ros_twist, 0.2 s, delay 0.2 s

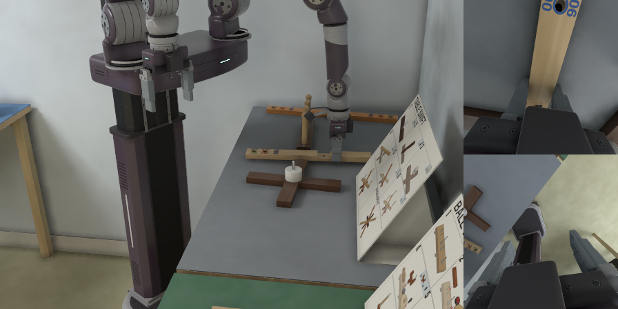R 291 -251 337, 0 0 -100, -10 -99 0, 94. L 377 320 23, 1 1 -100, 57 -82 0, 40. Base. Camera 1244 -1006 739, -65 64 -41, 72 69 -4

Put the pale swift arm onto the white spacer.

right_twist: {linear: {x: 0.000, y: 0.000, z: 0.000}, angular: {x: 0.00, y: 0.00, z: 0.00}}
right_gripper: {position: 0.094}
left_twist: {linear: {x: -0.121, y: -0.145, z: 0.162}, angular: {x: -0.03, y: -0.01, z: -0.44}}
left_gripper: {position: 0.030}
cmd_vel: {linear: {x: 0.000, y: 0.000}, angular: {z: 0.00}}
